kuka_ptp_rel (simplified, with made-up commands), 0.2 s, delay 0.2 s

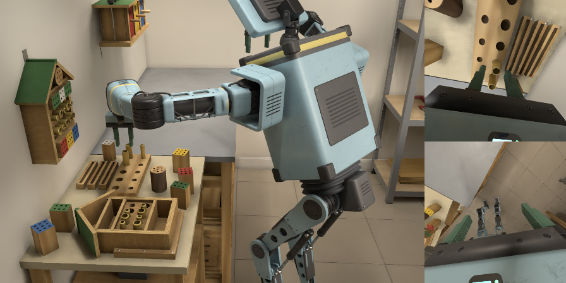R joints 130 37 -66 110 -66 115 -99, 399 -166 1175, 0 0 -100, 0 -100 0, 110. L joints 116 71 -97 92 -90 84 -26, 489 479 912, -1 1 -100, 73 68 0, 41. Torso joints 421. Base. Camera -837 1251 1665, 66 -61 -45, -68 -73 -1

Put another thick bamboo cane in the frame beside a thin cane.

R: PTP_REL {A1 -0.10, A2 0.04, A3 -0.04, A4 -0.15, A5 -0.13, A6 0.01, A7 -0.22}
L: PTP_REL {A1 -0.38, A2 -0.50, A3 -0.05, A4 -0.63, A5 -0.05, A6 -0.35, A7 -0.11}
